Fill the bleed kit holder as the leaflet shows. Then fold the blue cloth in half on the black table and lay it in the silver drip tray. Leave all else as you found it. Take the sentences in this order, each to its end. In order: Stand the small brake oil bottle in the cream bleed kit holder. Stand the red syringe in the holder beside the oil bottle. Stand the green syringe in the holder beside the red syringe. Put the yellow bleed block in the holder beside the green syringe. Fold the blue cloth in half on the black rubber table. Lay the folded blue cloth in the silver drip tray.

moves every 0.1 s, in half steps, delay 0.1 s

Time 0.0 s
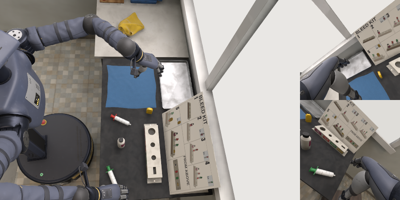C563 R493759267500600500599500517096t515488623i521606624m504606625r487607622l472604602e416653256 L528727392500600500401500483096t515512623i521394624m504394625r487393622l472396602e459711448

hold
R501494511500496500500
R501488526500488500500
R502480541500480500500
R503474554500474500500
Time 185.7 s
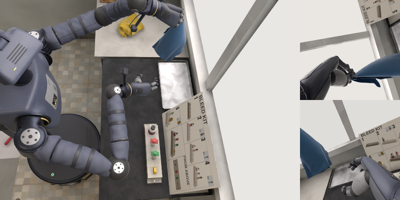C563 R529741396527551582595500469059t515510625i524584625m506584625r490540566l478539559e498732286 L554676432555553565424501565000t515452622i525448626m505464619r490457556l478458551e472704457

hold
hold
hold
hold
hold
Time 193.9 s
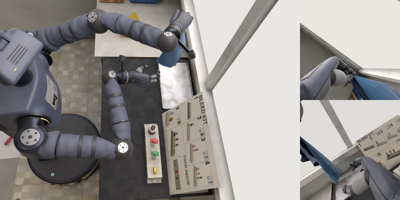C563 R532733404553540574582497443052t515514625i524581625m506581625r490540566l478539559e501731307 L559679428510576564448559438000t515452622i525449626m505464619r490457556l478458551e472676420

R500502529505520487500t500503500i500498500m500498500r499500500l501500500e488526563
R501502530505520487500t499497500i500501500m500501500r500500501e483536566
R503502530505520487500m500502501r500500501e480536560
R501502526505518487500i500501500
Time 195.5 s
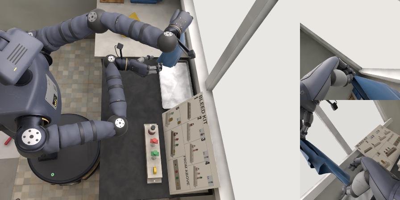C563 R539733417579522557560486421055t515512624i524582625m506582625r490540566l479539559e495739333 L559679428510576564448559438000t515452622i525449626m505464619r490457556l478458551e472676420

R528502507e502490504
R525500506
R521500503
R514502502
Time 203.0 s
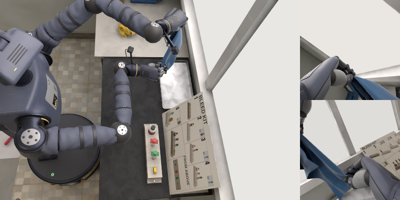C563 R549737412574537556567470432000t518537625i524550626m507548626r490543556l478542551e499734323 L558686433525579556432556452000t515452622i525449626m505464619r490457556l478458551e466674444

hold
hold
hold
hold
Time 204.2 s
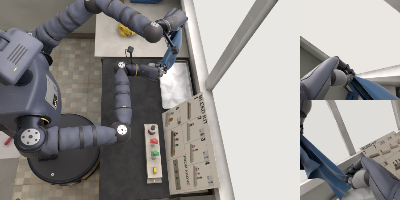C563 R549737412574537556567470432000t518537625i524550626m507548626r490543556l478542551e499734323 L558686433526579556431556453000t515452622i525449626m505464619r490457556l478458551e466674444

R503502483480492500500 L494522516496524502500
R504502480476492500500 L494526520496526502500
R505502478474490501500 L494530520496526500500
R507500477475490503500e508474465 L493532519494528501500e468516559
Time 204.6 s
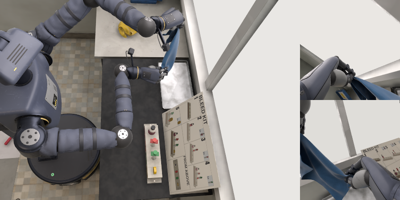C563 R550738408570547554571461442000t518537625i524550626m507548626r490543556l478542551e500732318 L557691437534580549423554465000t515451622i525449626m505464619r490457556l478458551e462677455

R507500477475490503500e507474468 L492532517495528503500
R503500479474490501500e505478469 L491530518496528502500
R504498480474490501500e504476471 L492534517496526502500
R505498482474490501500e504470476 L494534516495526503500
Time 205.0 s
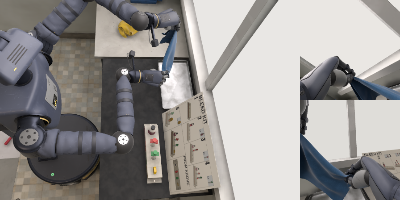C563 R551738403565558549576452456000t518537625i524550626m507548626r490543556l478542551e502727311 L556698440543582538417552480000t515451622i525449626m505464619r490457556l478458551e455681468

R508498483474490501500e503470479 L494536516494526501500
R508496483474490501500e501478479 L492536515496524500500
R504494485475490503500e500478482 L493536512496522502500
R504494485475490503500e500474482 L493538512496522502500
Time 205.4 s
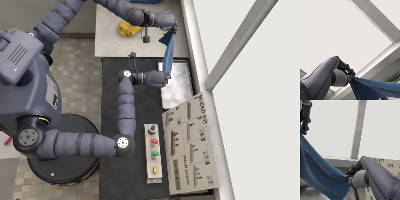C563 R552738399561568541579446473000t518537625i524550626m507548626r490543556l478542551e502721306 L555706443548584527414551494000t515451622i525449626m505464619r490457556l478458551e448688478

R506496484474490501500e499472485 L494538512496522502500e484516517
R507496486472490502500 L494538512496522502500e476532525
R506494488474490501500 L494536510496520500500
R505492491474490501500 L494540510496518500500
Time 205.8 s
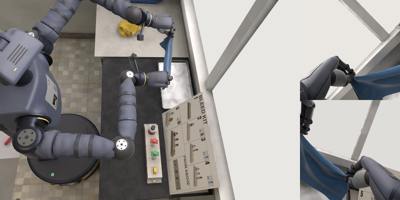C563 R553737395557576530582443490000t518537625i524550626m507548626r490543556l478542551e502715302 L554715445550585516414550507000t515451622i525449626m505464619r490457556l478458551e443693484

R505494491474490501500 L494540507498518501500
R506494490475490503500 L494542505498518501500
R507492492475490503500 L495542503498516501500
R506492493474490501500 L495540503496514502500
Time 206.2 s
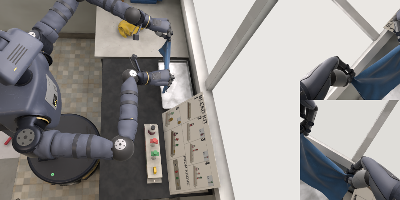C563 R554736393553582519583444508000t518537625i524550626m507548626r490543556l478542551e502710301 L553724446552585508415550518000t515451622i525449626m505464619r490457556l478458551e439700489

R505492496476490500500 L495538503498512501500
R504494498479492501500e496472506 L495534503498508501500
R502494499483494501500 L496530500498506501500
R501496497487496502500 L497522499
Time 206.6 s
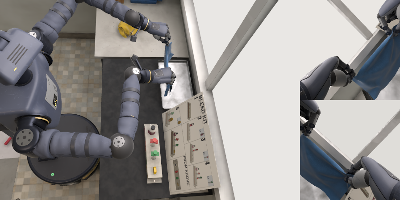C563 R555735392552585507582448524000t518537625i524550626m507548626r490543556l478542551e501703301 L552733446551586502416549524000t515451622i525449626m505464619r490457556l478458551e437704491

R502498499492498502500
L500502500
hold
hold
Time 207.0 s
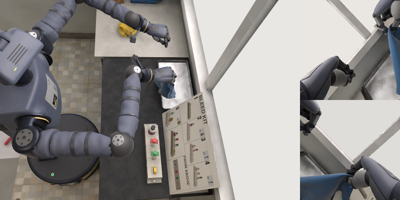C563 R555735391551586504582450527000t518537625i524550626m507548626r490543556l478542551e501702302 L552734446551586502417549525000t515450621i523452625m505463620r490457556l478458551e436705491

Lt501502501i499501499m501490504r500500501
Lr500500503l501501502
Lt501501500i499502499m501491504r500501503l501501503
Lt501499499i498505498r500500501l501500501
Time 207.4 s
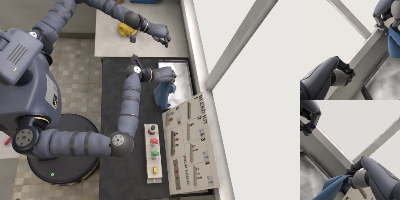C563 R555734392551586504582450527000t518537625i524550626m507548626r490543556l478542551e501702302 L552734446551586502417549525000t515449621i524450625m505461619r490458557l478459552e436705491

Lt500506502i500502500m500491506r499499498l500499498
Lt499507502i500501500m500490506r499500500l500500499
Lt499507501m499490506r500501502l500501501
Lt498508501i500501500r500501504l501502503
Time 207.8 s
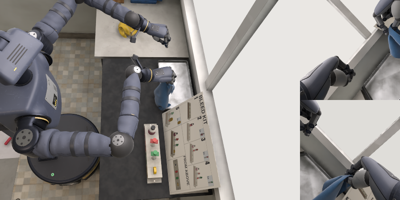C563 R555735392551586504582450527000t518537625i524550626m507548626r490543556l478542551e501702302 L552734446551586502417549525000t515450621i525449626m505461619r490458557l478459552e436705491

Lt498507501r500501503l501501503
hold
Lt498506501m498490507
hold
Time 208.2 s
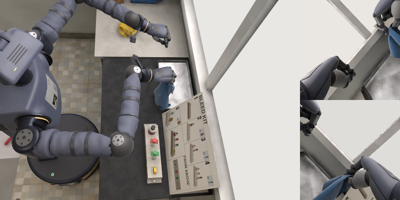C563 R555735392551586504582450527000t518537625i524550626m507548626r490543556l478542551e501702302 L552734446551586502417549525000t515451620i525450626m505461619r490459561l479460555e436705491

Lt497507501i501499500
hold
Lm497489507
hold
hold
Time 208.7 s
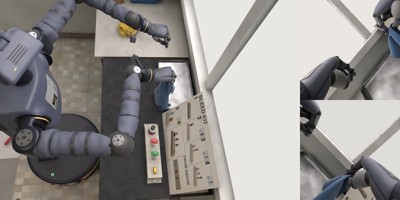C563 R555735392551586504582450527000t518537625i524550626m507548626r490543556l478542551e501702302 L552734446551586502417549525000t516451619i526449626m505462620r490459561l479460555e436705491

hold
R499490498 L493500499493498499500t497507502i501498501m499495502
R499480498501502497500 L488498499485494501500t498517503i502488503m499488502r500500502l500500502
R497470499501506497500 L482496500479490501500t498529503i500475502m500475502
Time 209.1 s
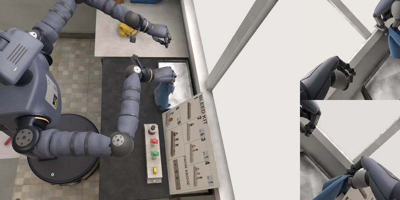C563 R555734391551586504582450527000t518537625i524550626m507548626r490543556l478542551e501702302 L551735446551586500416550523000t513456621i527448626m502451626r490459561l479460555e436706491

R496466502502506499500 L479496497476486500500t500530501i499473500m501470501r500500502e484506508
R498462501502506499500 L478498500473486499500t501521500i497479498m502478499r500500502l500500502
R499458498501508497500 L479498497471486500500t501510500m502488498r500500502
R499456498501508497500 L479500497472486502500t501503500m502496498r500500502
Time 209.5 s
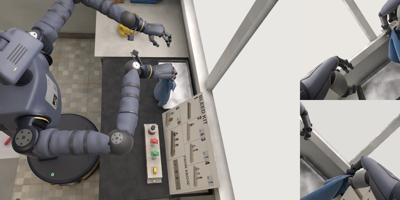C563 R555727391552585503583449522000t518537625i524550626m507548626r490543556l478542551e500699303 L547734445552585490415552506051t512487623i526421627m503422628r490459563l478460557e432708493

R498454501501506497500e494474510 L479498497471486500500t501500501i499499499m502498499
R498454501503508496500e492472511 L479496497471486500500r500501501l501501501
R497454499503508496500e493474512 L478498495472486502500
R497456499502508499500 L479498492474486501500t501499500
